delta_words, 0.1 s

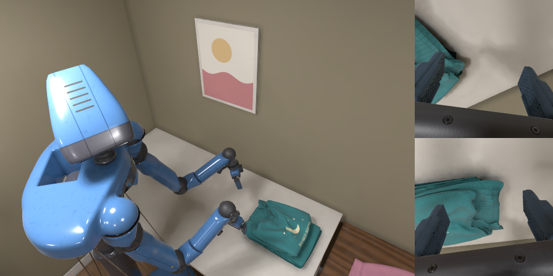R 42 1244 801, 16 96 24, -83 0 56, 94. L 85 1287 1136, 23 97 0, -1 1 100, 94. Base. Camera 2286, -5 64 77, 100 8 0

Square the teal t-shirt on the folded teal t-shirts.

R right 0 L left 3 near 8 cw 9 tipright 1 B500500500
